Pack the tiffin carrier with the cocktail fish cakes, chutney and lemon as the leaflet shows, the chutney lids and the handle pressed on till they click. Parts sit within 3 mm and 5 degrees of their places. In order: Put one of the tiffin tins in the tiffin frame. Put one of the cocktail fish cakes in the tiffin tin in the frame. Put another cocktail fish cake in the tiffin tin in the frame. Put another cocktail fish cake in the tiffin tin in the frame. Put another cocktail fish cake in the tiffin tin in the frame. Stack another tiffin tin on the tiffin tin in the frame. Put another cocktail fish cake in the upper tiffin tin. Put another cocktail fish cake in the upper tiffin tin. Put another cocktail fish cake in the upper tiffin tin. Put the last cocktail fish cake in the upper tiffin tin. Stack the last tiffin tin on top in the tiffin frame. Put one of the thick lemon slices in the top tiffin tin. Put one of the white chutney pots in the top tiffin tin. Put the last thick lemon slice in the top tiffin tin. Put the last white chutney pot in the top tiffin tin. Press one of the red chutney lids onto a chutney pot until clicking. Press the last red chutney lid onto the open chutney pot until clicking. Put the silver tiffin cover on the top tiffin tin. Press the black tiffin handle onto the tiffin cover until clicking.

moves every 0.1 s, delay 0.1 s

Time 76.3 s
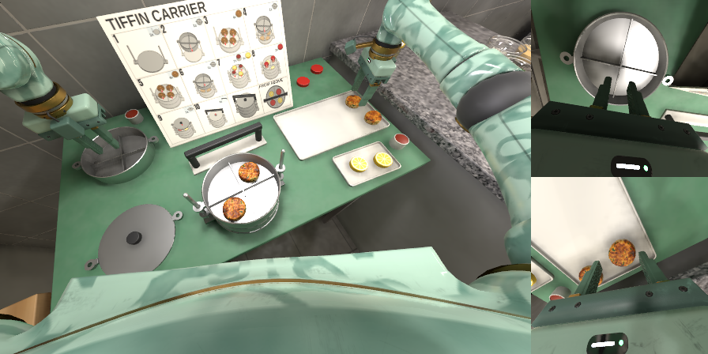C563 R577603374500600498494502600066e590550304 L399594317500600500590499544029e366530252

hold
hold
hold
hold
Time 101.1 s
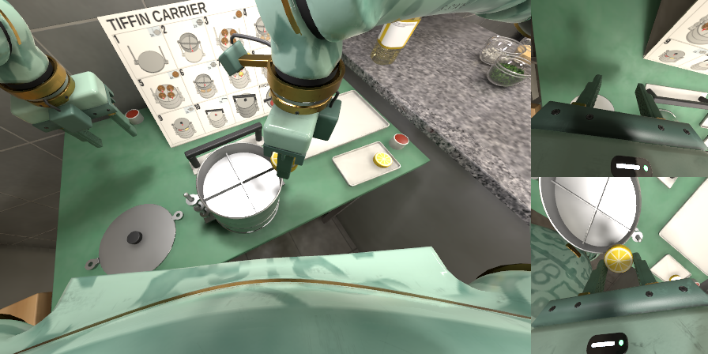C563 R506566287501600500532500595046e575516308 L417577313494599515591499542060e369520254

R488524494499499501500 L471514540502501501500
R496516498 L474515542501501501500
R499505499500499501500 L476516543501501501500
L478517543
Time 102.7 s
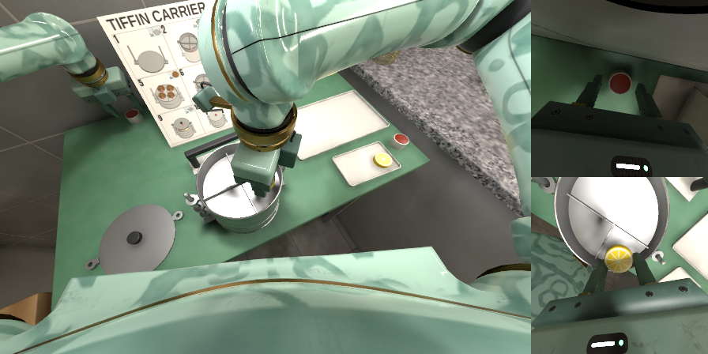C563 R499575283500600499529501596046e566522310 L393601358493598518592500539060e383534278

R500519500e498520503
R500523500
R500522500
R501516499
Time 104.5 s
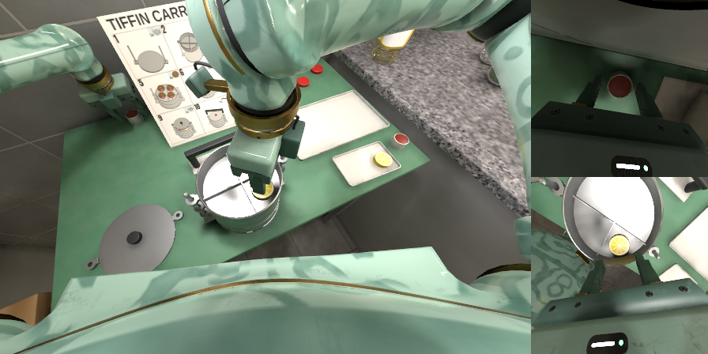C563 R499570283500600499529501596054e566518310 L393605358493598518592500539060e383536278

hold
hold
hold
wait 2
R512496504500501500507 L501485496500501500500
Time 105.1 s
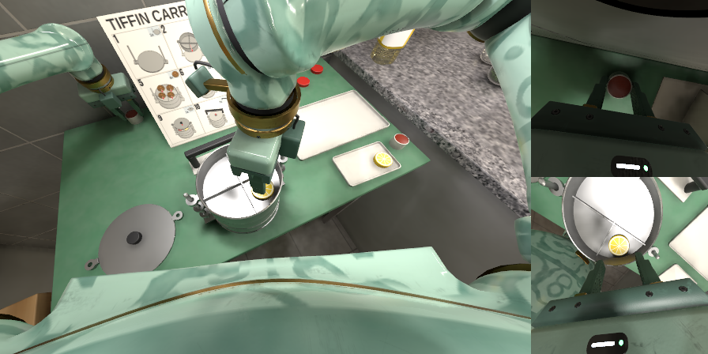C563 R499570284500600499529501596054e566518309 L393605358493598518592500539040e383536278

R525492509500502500500 L503471490500503500500
R537496513500503500500 L510467477500506500500
R543503516500503500500e549512490 L515470465500508500500
R545508517500503500500e551517486 L521474460499509500500
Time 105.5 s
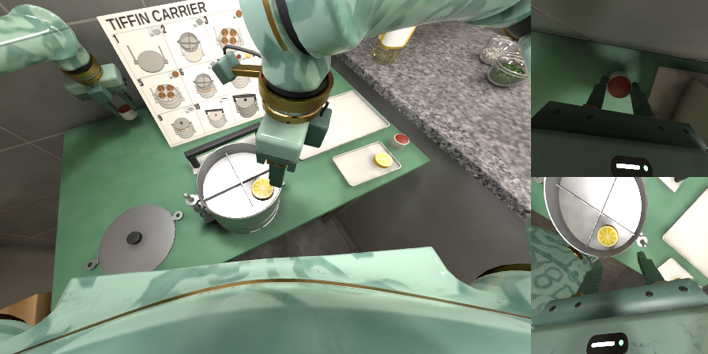C563 R509568287500600499532501595061e578518307 L395596353493598519594500535040e379532273

R546510517500504499500e550517482 L527477461498509499500
R546512518500504499500 L534478465499509499500
R545514517500503499500 L539480469499509500500e497486492
R545515517501503499500 L542481474499509500500
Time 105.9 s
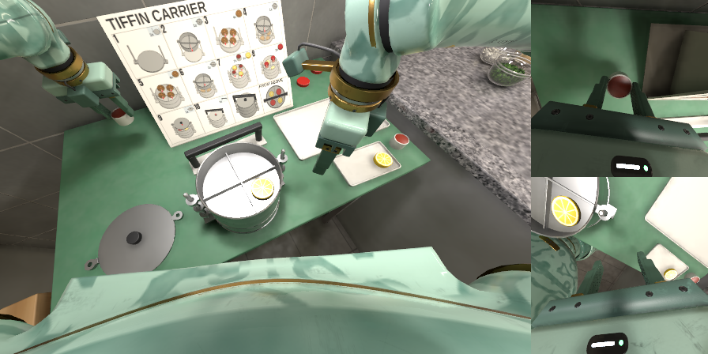C563 R529572295499600499537501593061e601526300 L406585336496598520598499522040e372527263

R545516517501503499500 L545483477499509500500
R544517517500504499500 L547484480499509500500
R544518517500504499500 L548485482499509500500
R543519517501503499500 L549486483499509499500
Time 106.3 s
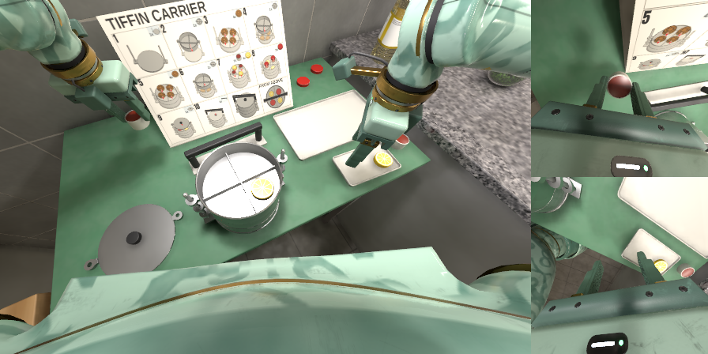C563 R548579303500600499541501591061e618533286 L426577326498598520600500508040e374520265

R542521517501503500500 L550487483500509499500
R542523516 L550487483500509500500
R541525516500501499500 L549488482500509500500
R537529515500501499500 L548490481500509499500
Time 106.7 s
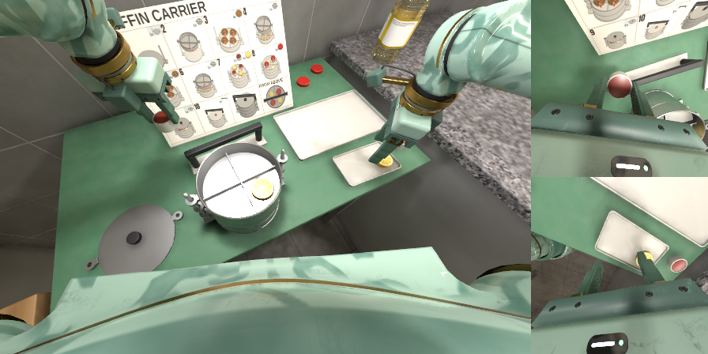C563 R567589310499600499545501589061e628539272 L447572319501598519600501495040e383513274

R532531513 L548491480500509499500
R523528508 L548492479499509499500
R513523504 L548493477499509500500
R505514502 L547496476500509500500
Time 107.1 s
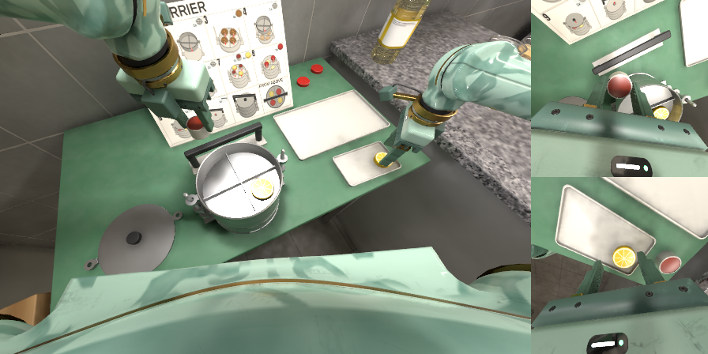C563 R581602316500600498546502589061e631542265 L469568310503598519598500481040e397506282

L544500478500507499500
L534506482500504499500
L522511488
L511508494
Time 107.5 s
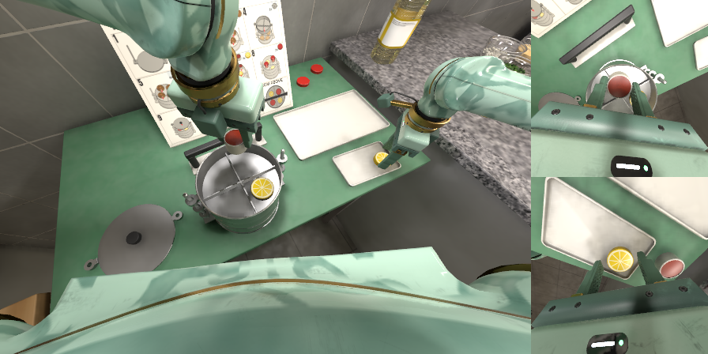C563 R582605316500600499546501589061e631543264 L487568301504598519596501471040e413501289

hold
L500500499500500499500
hold
L500499500
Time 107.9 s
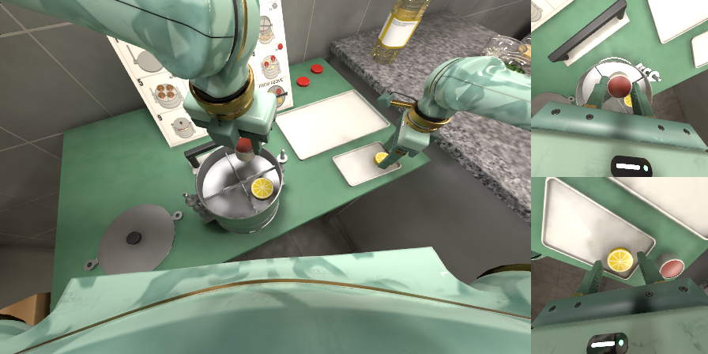C563 R582605316500600499546501589061e631543264 L490570299505598518596500471040e416502290

L500501500
L500509500
L501518500
L501522499
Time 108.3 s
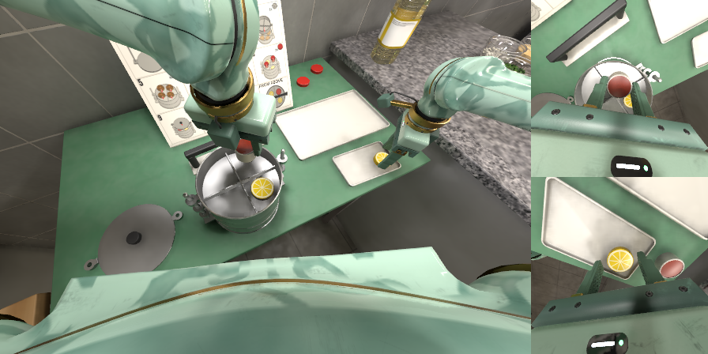C563 R582605316500600499546501589061e631543264 L490571299506598518596500471040e416503291

L500522499
L500516499500500500500
L499509499500500500512
hold
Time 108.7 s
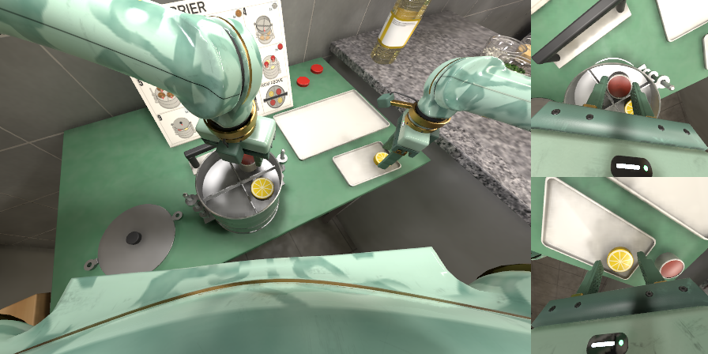C563 R582605316500600499546501589061e631543264 L490581299505598518596500471040e418508294

L500500500
hold
hold
hold
R499503500500500500497 L500488500
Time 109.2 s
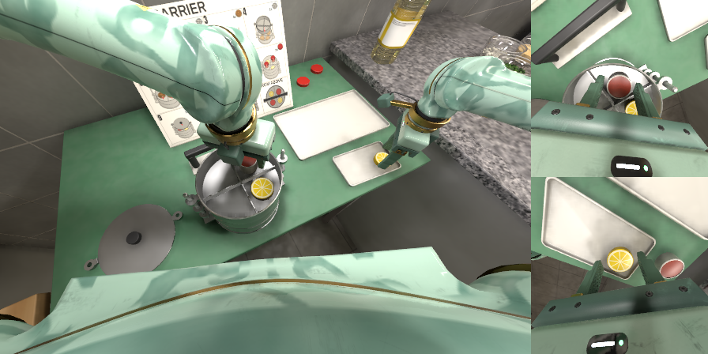C563 R582605316500600499546501589061e631543264 L490582299505598518596500471052e418509294

R499507501500500500496 L500476500
R500508500501500500497 L500469499
R500507499 L500469500
R500503499500500500497 L500481500e499491495
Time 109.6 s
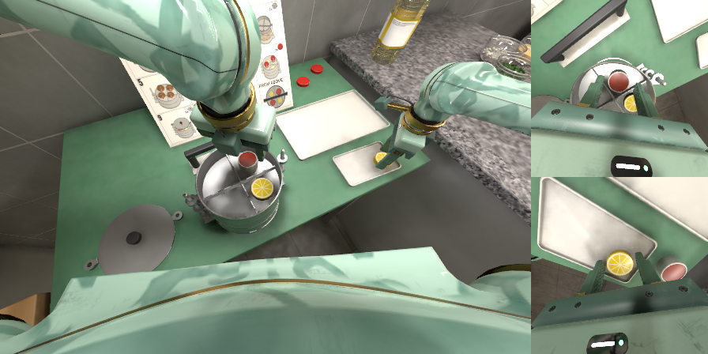C563 R582608317500600499546500589055e631544264 L490574299506598518596500471052e417503291

hold
R500500500500500500497
R500500500 L500500499
R500499500500500500497
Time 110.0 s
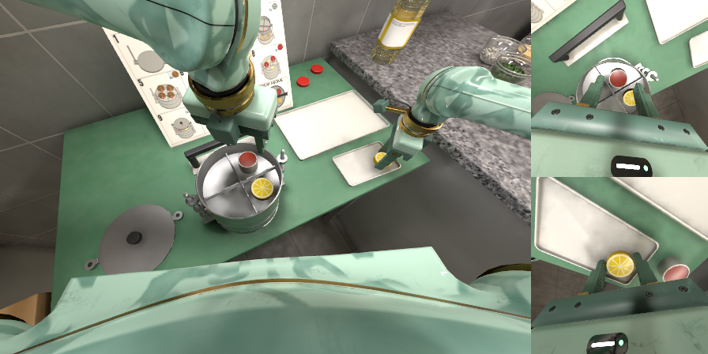C563 R582609317500600499546501589049e631545265 L490569299505598518596500471052e416501290

hold
hold
R496484499500500500497 L487492505498500501500
R491469497500499500500 L473486510497500501500
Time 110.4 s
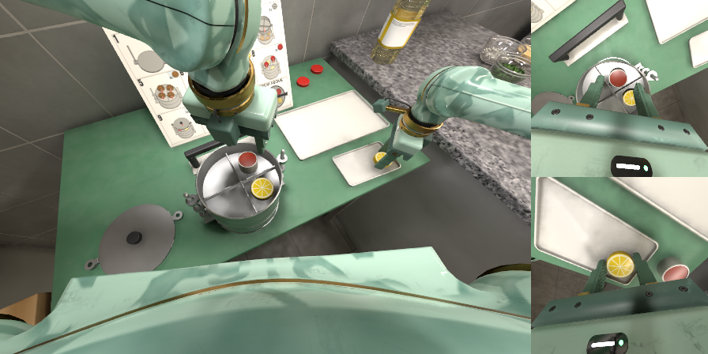C563 R582609317500600499546501589047e631545265 L490569299505598518596500471052e416501290

R479463494 L461489515496500501500
R467463492500498500500 L453495519496500501500
R460466491 L450500521496500502500
R457470489500498500500 L450503521496500502500
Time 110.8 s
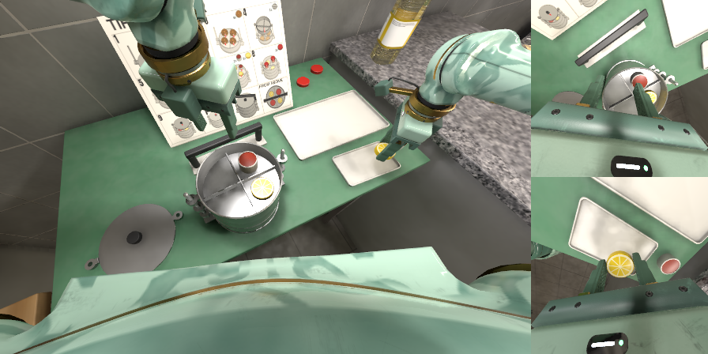C563 R573594315500600500544500590046e629541269 L475565306504599513596499471052e401503284

R455472489500497500500 L450504520496500502500
R454474489499497500500 L449506520496499502500
R453476488499498500500 L450509521496499502500
R452477488500498500500 L450511521496500502500
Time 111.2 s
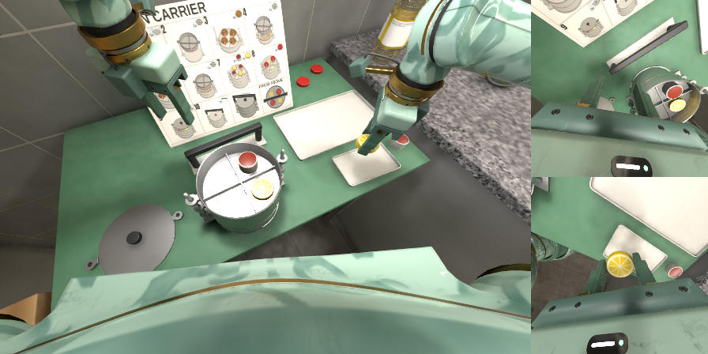C563 R554582310500600500541500591046e620536284 L452566315503600506596499471052e387510277

R452479488500498500500 L451513520497500502500
R451480488499498501500 L454516518497500502500
R450482488499498501500 L465518514
R450483488500498501500 L478518510
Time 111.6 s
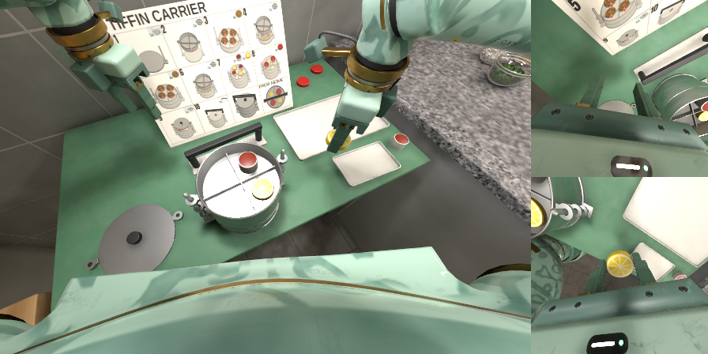C563 R532572305501600499538500592046e603527298 L431572324501600500596499471052e380517272

R450485488500498501500e451483519 L489511505
R450487488500498501500e449487516 Le499506500
R449489487500498501500e449488512
R448491487500497501500e446490508
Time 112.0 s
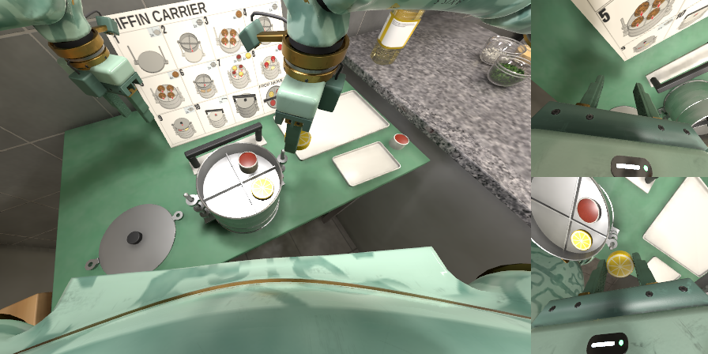C563 R510566300501600500536500593046e581519307 L425577327500600500596500471052e378522271

R447495488e447495505
R448500488500498501500
R451510488500498501500
R456519490500498501500
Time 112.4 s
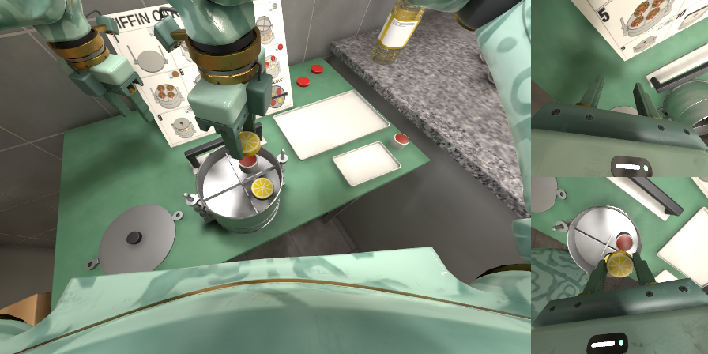C563 R487564294501600499532500595046e557515309 L425577327500600500596500471052e378522271

R471524494500498502500
R486524497500498502500e489525503
R496515499
R499505499
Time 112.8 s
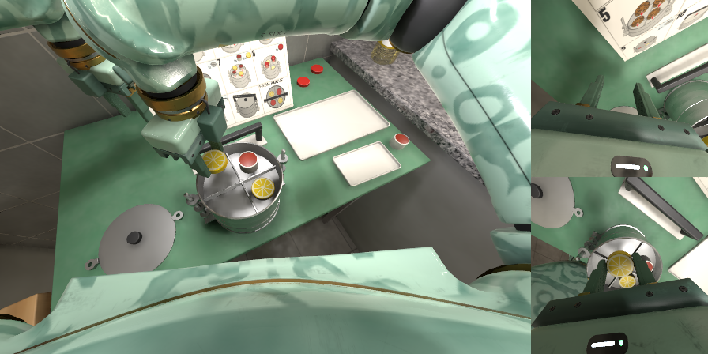C563 R474573291501600499530501595046e544522309 L425577327500600500596500471052e379522271

hold
hold
R500510500
R500520500
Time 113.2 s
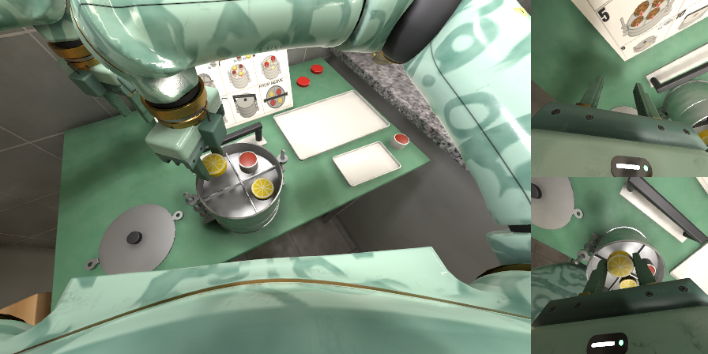C563 R473575291500600499530501596046e544524309 L425577327500600500596500471052e378522271

R500524499
R500523499
R501516500
R501509500500500500509
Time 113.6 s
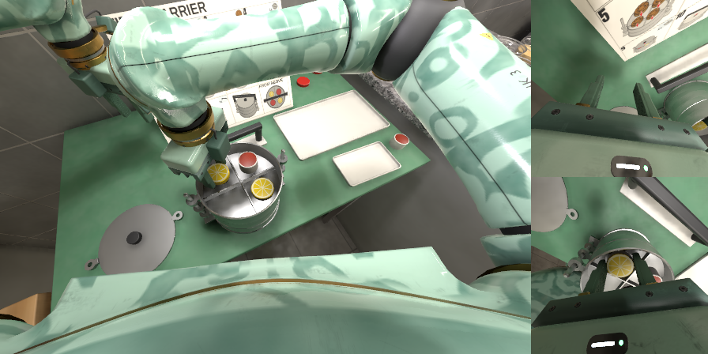C563 R473585291500600499529501596046e543531310 L425577327500600500596500471052e378522271

hold
hold
hold
hold
hold
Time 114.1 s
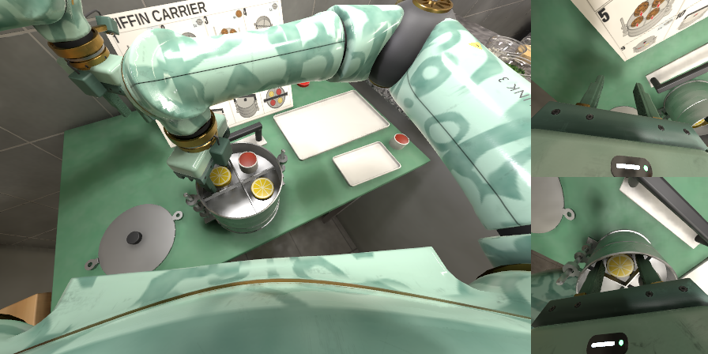C563 R474587291500600499529501596055e544532310 L425577327500600500596500471052e378522271

R500485500
R501470500
R509461502e509474499
R518460505
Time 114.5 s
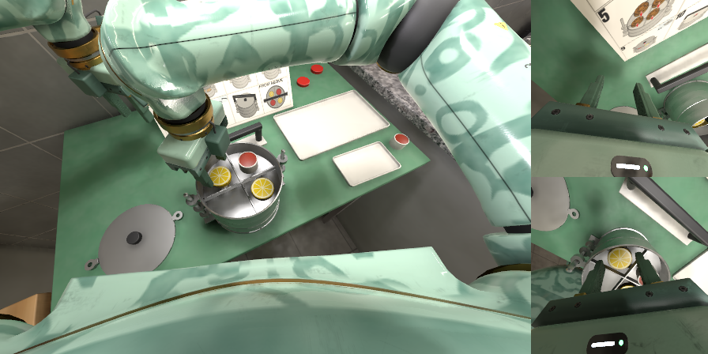C563 R474578292500600499529501596055e544527310 L425577327500600500596500471052e379522271

R532468509
R544479513500500500506
R550488515e550497500
R552495516e552502497
